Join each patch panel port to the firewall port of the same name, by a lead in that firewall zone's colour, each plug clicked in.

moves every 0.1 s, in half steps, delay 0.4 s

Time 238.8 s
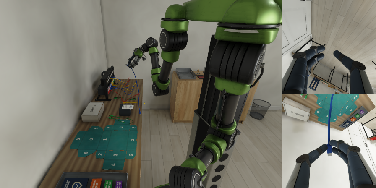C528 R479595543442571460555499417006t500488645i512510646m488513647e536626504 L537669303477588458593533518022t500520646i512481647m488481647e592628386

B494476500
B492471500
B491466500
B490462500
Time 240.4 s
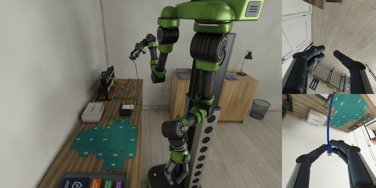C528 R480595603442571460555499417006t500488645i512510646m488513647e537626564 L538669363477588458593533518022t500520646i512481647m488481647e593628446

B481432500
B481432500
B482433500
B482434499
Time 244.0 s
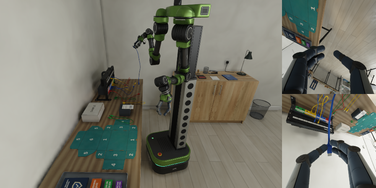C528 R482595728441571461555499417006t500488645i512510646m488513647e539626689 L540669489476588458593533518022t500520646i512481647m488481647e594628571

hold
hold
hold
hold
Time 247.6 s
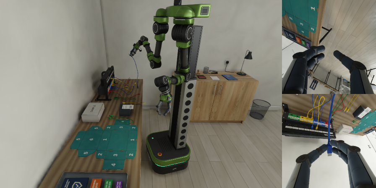C528 R469620721445574460548488413006t500488645i512510646m488513647e541631670 L540669489476588458593533518022t500520646i512481647m488481647e594628571

R418602442522492476500
R416600439526490476500
R418600440528488476500
R425594436528496474500
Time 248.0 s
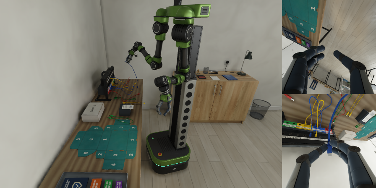C528 R457638714455582464545486412006t500488645i512510646m488513647e542632664 L540669489476588458593533518022t500520646i512481647m488481647e594628571

R437586437524504470500
R456564443518520471500
R476542452514532473500
R493522463512540479500
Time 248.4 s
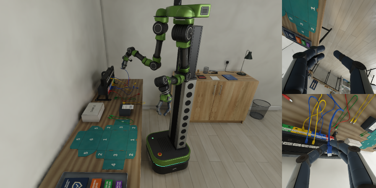C528 R443655705469591473548491413006t500488645i512510646m488513647e539631663 L540669488476588458593533518022t500520646i512481647m488481647e594628571

R502510472509544485500
R508504477509544489500
R509502481509540493500
R509502483508534495500
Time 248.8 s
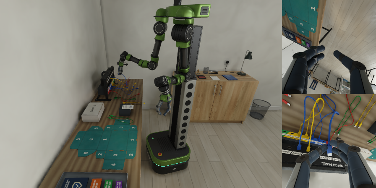C528 R435667696483598486541494409006t500488645i512510646m488513647e532630663 L540669488477588458593533518022t500520646i512481647m488481647e594628571

R507502486508528497500
R505500490506520498500
hold
hold
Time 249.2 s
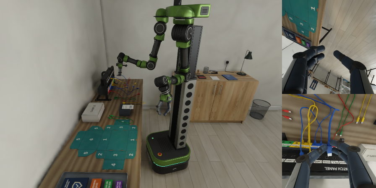C528 R435669692488599494518496402006t500488645i512510646m488513647e528630662 L540669488476588458593533518022t500520646i512481647m488481647e594628571

hold
hold
hold
hold
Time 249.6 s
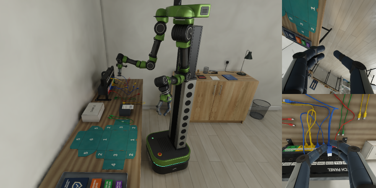C528 R436669690489599500505500400006t500488645i512510646m488513647e527629661 L540669488477588458593533518022t500520646i512481647m488481647e594628571

hold
R504498502
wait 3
R502500500
hold
hold
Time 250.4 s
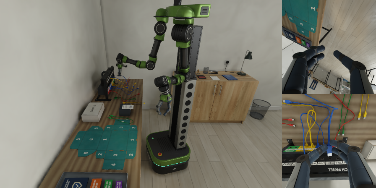C528 R436669690489599500504500400006t500488645i512510646m488513647e527629661 L540669488476588458593533518022t500520646i512481647m488481647e594628571

R502508500e498510500 L502510500e500510500
R502524500e498526500 L502526500e500526500
R502538500e498540500 L502540500e500540500
R502542500e498544500 L502542500e500546500
R502530500e498534500 L502532500e500534500
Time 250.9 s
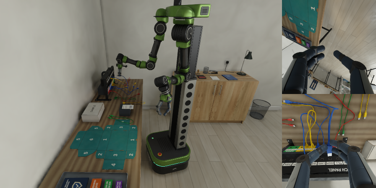C528 R436670690489599500504500400006t500488645i512510646m488513647e527629661 L540669488476588458593533518022t500520646i512481647m488481647e594628571

hold
hold
hold
hold
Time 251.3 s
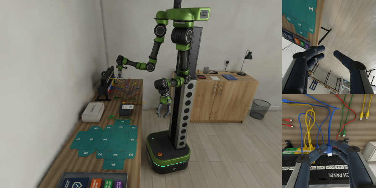C528 R436675690489599500504500400006t500488645i512510646m488513647e527634661 L540675489476588458593533518022t500520646i512481647m488481647e594633571

hold
R496514500
R488532499t500512495i500490496m500488496
R476554498502502500500t500511495i500491496m500489496
R468574498t500510496i500492497m500490496
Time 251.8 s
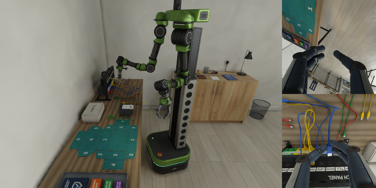C528 R436677690489599500504500400006t500488645i512510646m488513647e527637661 L540677489476588458593533518022t500520646i512481647m488481647e595635571

R460592497t500509496
R456604497502500500500m500491496
R452608498t500509497i500493497m500491497
R454606499
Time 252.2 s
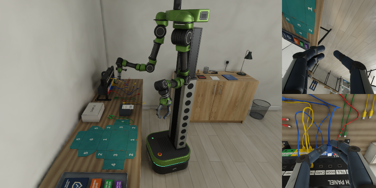C528 R434682690489599500504501400007t500488645i512510646m488513647e526636661 L540677489476588458593533518022t500520646i512481647m488481647e595635571

R458598499498500500500t500508497
R464586499
R472570500498498502500m500492497
R478554500498498502500
